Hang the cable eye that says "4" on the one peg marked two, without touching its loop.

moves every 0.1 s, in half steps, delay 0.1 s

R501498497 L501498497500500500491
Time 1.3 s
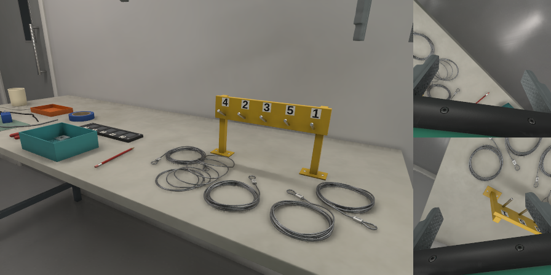C518 R586495384500600500401500486110e639462310 L459487340500600500401500486110e430457255

L509510511e500510523
L521526532500500500486e502522546
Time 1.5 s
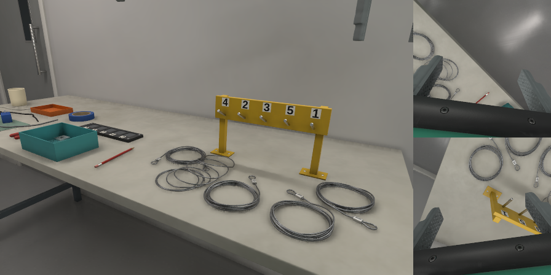C518 R586495384501600500401501486110e639462310 L459488341500600500401500486101e430458256

L535546558
L547560582503500501486
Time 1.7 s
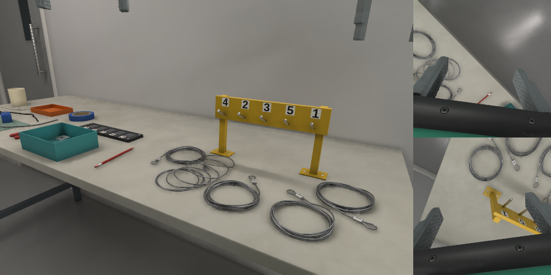C518 R586495384501600500401501486110e639462310 L462493347500600500401500486086e432460262

L554568594507500500500
L554570594510500501487e533534583
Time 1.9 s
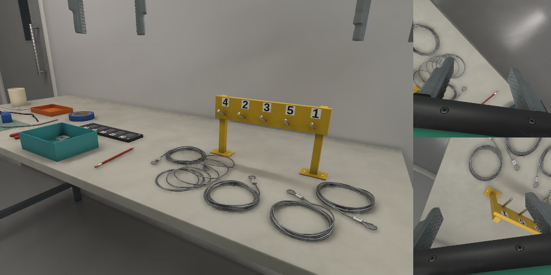C518 R586496384501600500401501486110e638462310 L468501358500600501401500486072e436463271

L552572595513500502500e533540583
L550572596514500501486e542536577
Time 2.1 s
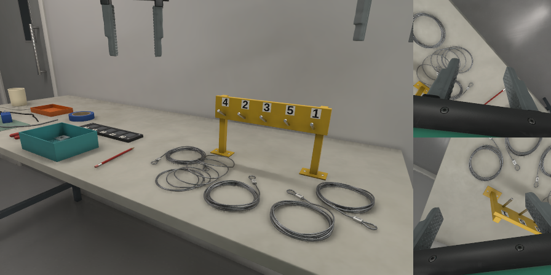C518 R586495384501600500401501486110e639462310 L474509368499600505401499486059e439467280

L549574597514500501500
L549574597515500502487
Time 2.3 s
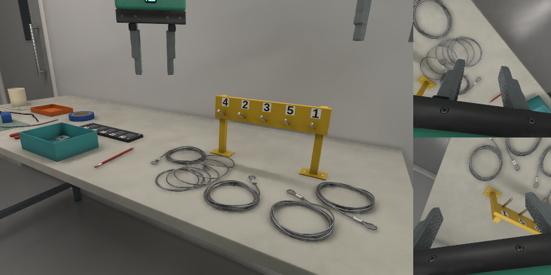C518 R586495384501600500401501486110e639462309 L479517379498600510401500486045e444470287

L549574597517500501500
L549576597517500501488
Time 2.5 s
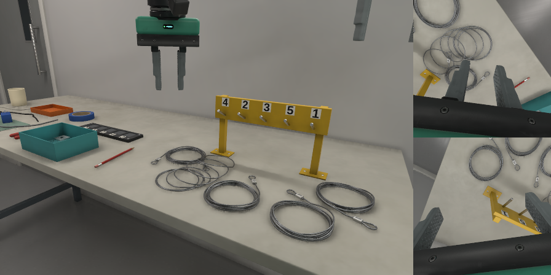C518 R586495384501600500401501486110e639462309 L484525390498599515401500486032e450475295

L545576594518500503500e561550563
L545580594520500502500e565554561
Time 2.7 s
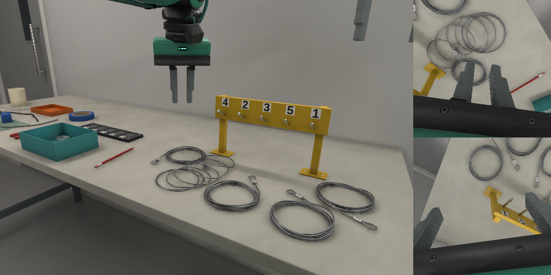C518 R586495384501600500401501486110e639462309 L488532398497598519401500486020e452478298

L540582590520500502500e563562558
L539586588520500502500e563570555
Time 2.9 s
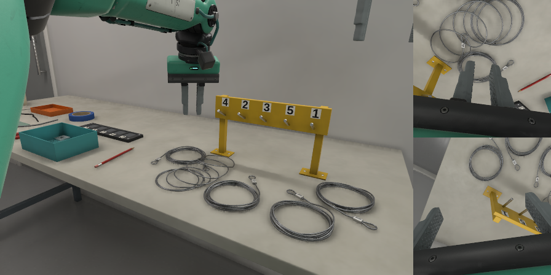C518 R587495384500600500401500486110e639462309 L494543410496596527401500486020e463486308

L536590583518500503500
L535596577518500503500e556594546
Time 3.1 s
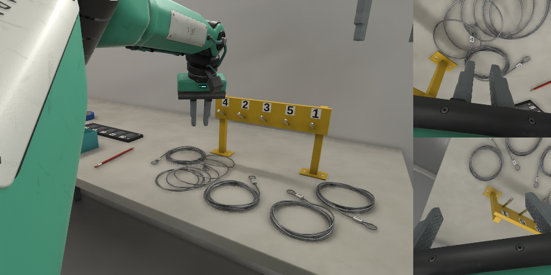C518 R587495384500600500401500486110e639462309 L498553420495594533401500486020e469494313

L527594561517500501500e540590536
L518586541514500501500
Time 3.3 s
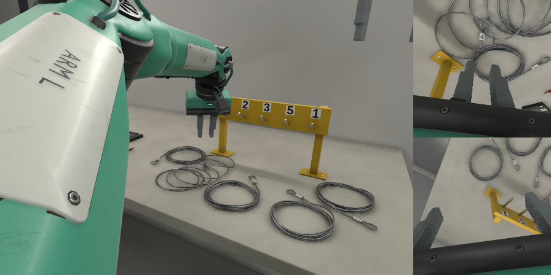C518 R587496384500600500401500486110e639462309 L501564427495592538401500486020e474504318

L507564524510500501500
L503546510
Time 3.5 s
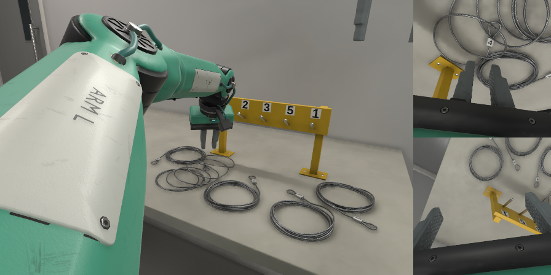C518 R587496384500600500401500486110e639462309 L502572430494591541401500486020e476509319

L501526502
L497508499
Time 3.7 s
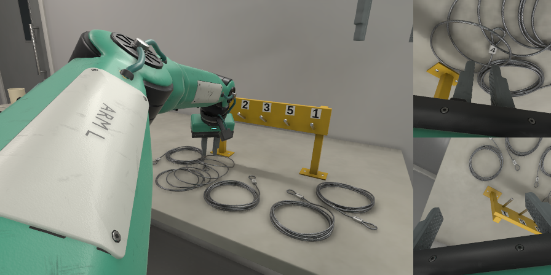C518 R587495384500600500401500486110e639462309 L503576430494591541401500486020e476511320

hold
hold
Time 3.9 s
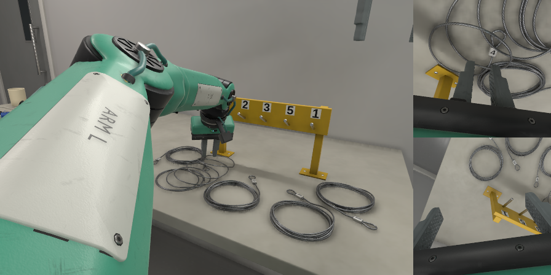C518 R587495384500600500401500486110e639462309 L503576431494591542401500486020e476511320

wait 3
L499496494
hold
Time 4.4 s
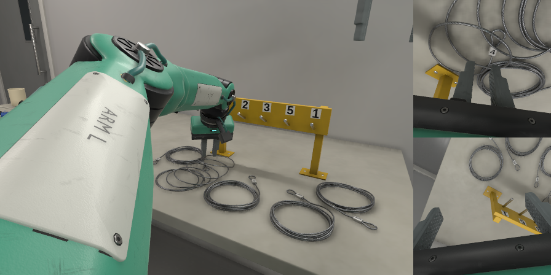C518 R587495384500600500401500486110e639462309 L503576431494591542401500486020e476511320

L497496495
hold
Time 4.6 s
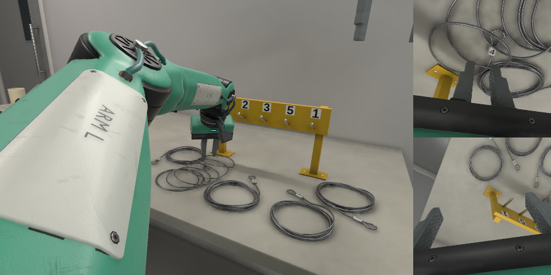C518 R587495384500600500401500486110e639462309 L502576430494591542401500486020e476511320

hold
hold
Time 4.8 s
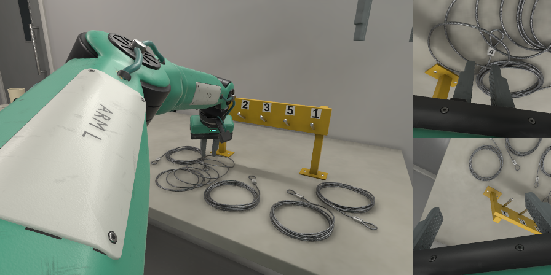C518 R587495384500600500401500486110e639462309 L502576430494591542401500486020e475511319

L500502496500502500500
L498508497
L496510498500504500500
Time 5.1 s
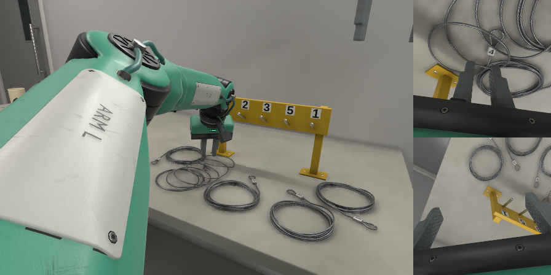C518 R587495384500600500401500486110e639462309 L502576430494591542401500487020e475511320

L496508498
L495506496
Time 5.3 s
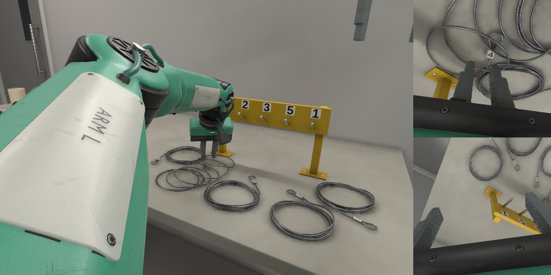C518 R587495384500600500401500486110e639462309 L502578430495591542401500488020e475512320

L495508496
L496508498
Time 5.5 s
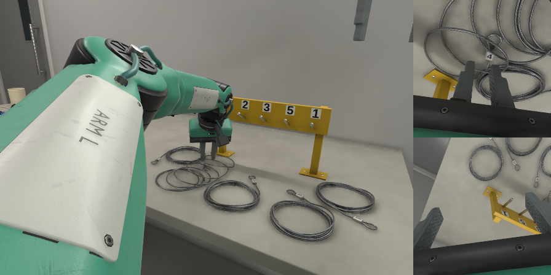C518 R587495384500600500401500486110e639462309 L501579430495591542401500489020e474512320

L495508496
L493508497
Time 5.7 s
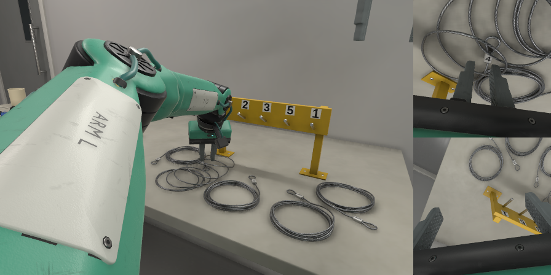C518 R587495384500600500401500486110e639462309 L501580430495591542401500489020e474513320

L493508497
L495508496
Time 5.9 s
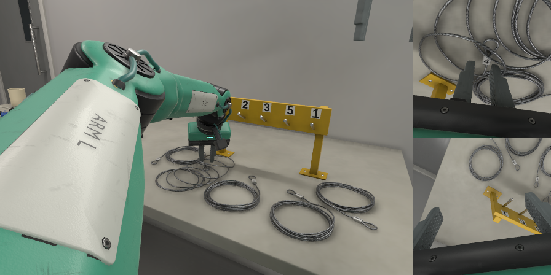C518 R587495384500600500401500486110e639462309 L500581430495591542401500489020e474514320

L497510495
L498510497
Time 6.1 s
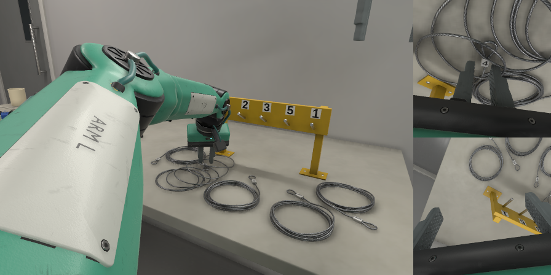C518 R587495384500600500401500486110e639462309 L500582430495591542401500489020e473514320

L499510498
L499508498
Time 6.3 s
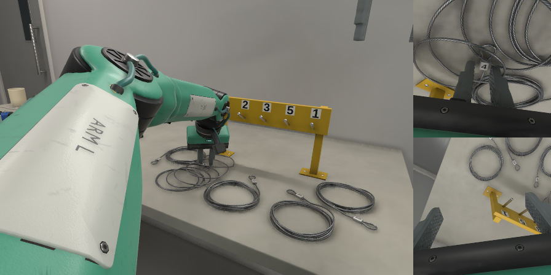C518 R587495384500600500401500486110e639462309 L500583430495591542401500488020e473514320

L500498496
hold
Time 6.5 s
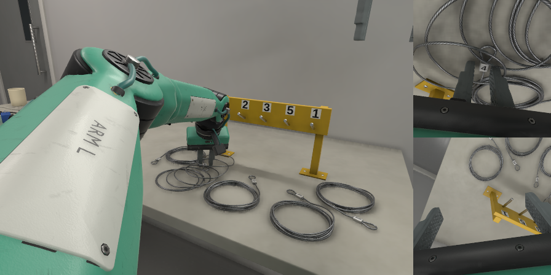C518 R587495384500600500401500486110e639462309 L500583430495591542401500488020e473515320

L499498498
hold
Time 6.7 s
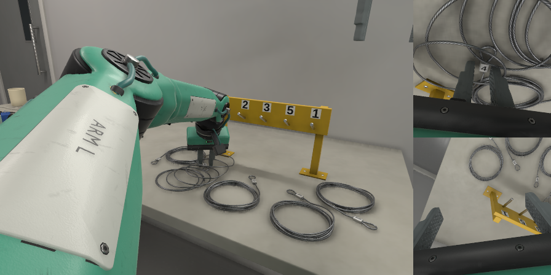C518 R587496384500600500401500486110e639462309 L500583430495591542401500488020e473515320

hold
hold
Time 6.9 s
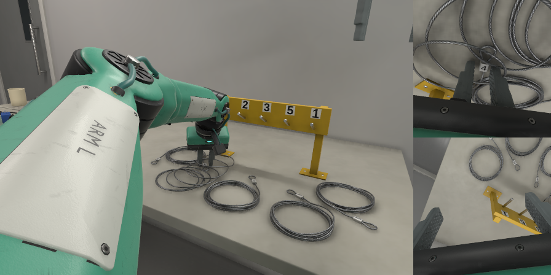C518 R587495384500600500401500486110e639462309 L500583430495591542401500488020e473515320

L501498497502500499480
hold
hold
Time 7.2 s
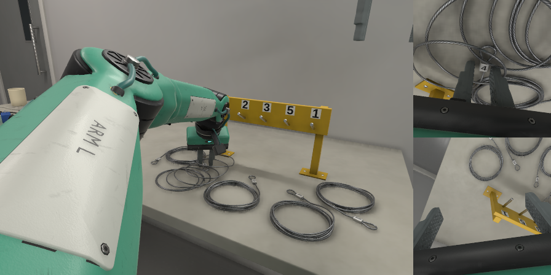C518 R587495384500600500401500486110e639462309 L500583430495591542401500488010e473515320

hold
hold
L498498497
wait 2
L501496502500490496500
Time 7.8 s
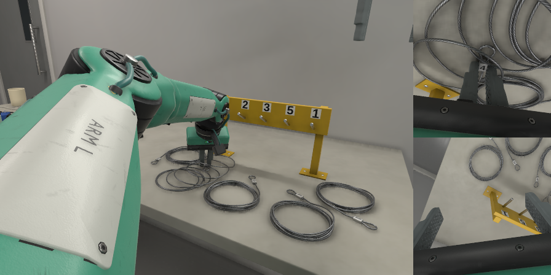C518 R587495384500600500401500486110e639462309 L500583430495591542401500489010e473514320

L504492507501478490500
L508490509503468486500
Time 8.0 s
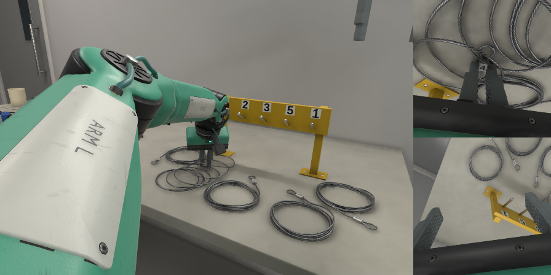C518 R587495384500600500401500486110e639462309 L500583430495591542401501486010e474515320

L510490508503464482500
L509490507502462480500
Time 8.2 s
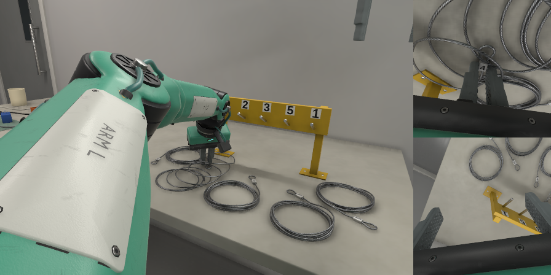C518 R587495384500600500401500486110e639462309 L501582432495591542405508471010e477516321

L508492502504460479500
L511492498504460479500
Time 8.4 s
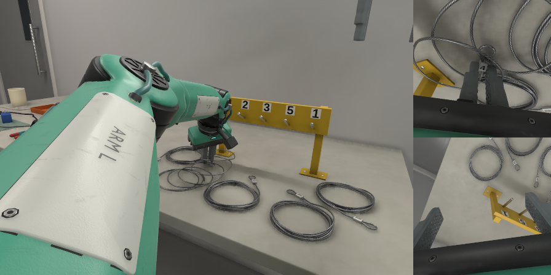C518 R587495384500600500401500486110e639462309 L502581433496591542411516457010e478516321

L507488496504460479500
L508482493503462477500
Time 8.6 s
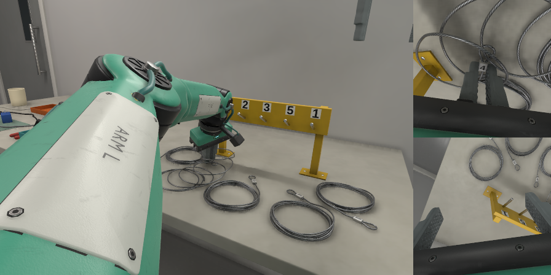C518 R587495384500600500401500486110e639462309 L503581433496590543418522447010e478516321

L505480490504462476500
L506476487504462476500
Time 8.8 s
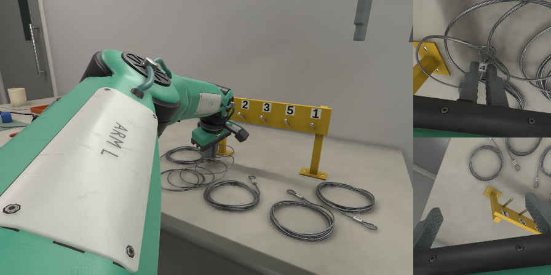C518 R587495384500600500401500486110e639462309 L504579433498590544432531434010e476513320

L505472485503464475500
L504468484504466472500
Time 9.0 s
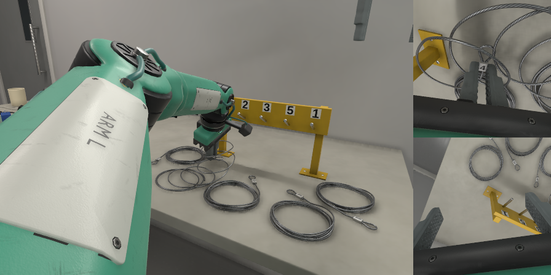C518 R587495384500600500401500486110e639462309 L505577431499589545445537425010e474510319

L506468483504468472500
L504470484503472477500e485474490
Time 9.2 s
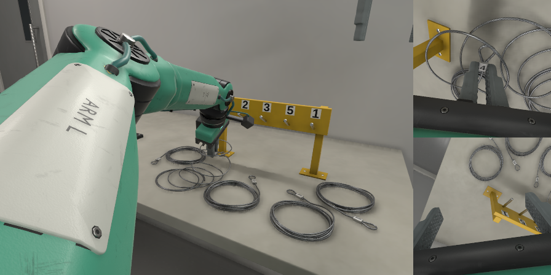C518 R587495384500600500401500486110e639462309 L505574430503588547459544420010e470507318

L503474486503478482500
L502484492501488490500
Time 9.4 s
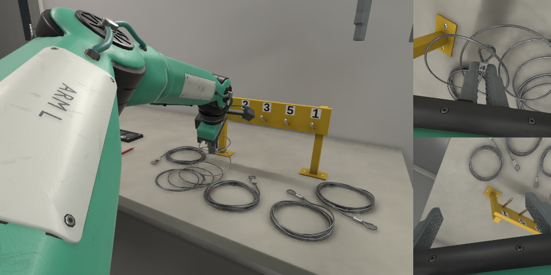C518 R586495384500600500401500486110e639462309 L506570429505587548471548417010e468503316

L500496496500496496500
hold
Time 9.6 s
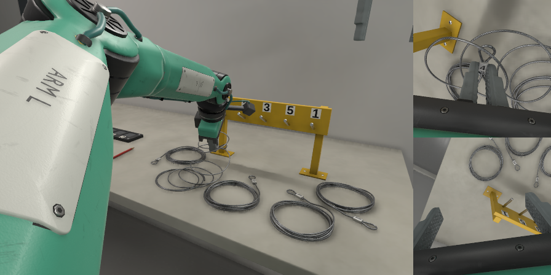C518 R587495384500600500401500486110e639462309 L506569428506587549475548416010e468503316

hold
L498498497505506509500
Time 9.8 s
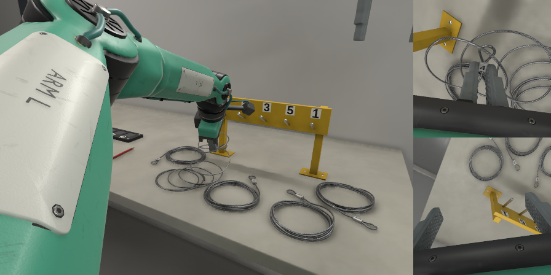C518 R587496384500600500401500486110e639462309 L506570428507587549476549416010e468503316

L495500499511512519500e502504503
L494502501515518526500
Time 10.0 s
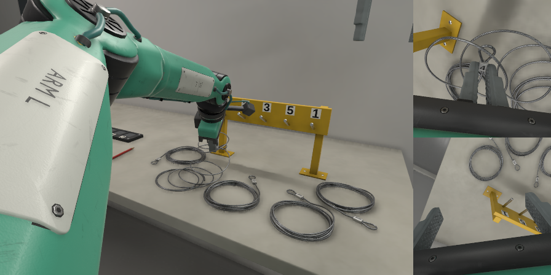C518 R586495384500600500401500486110e639462309 L506570428504586551471550418010e468502316

L492504502518524529500e491508501
L491500505522528529500e480512498
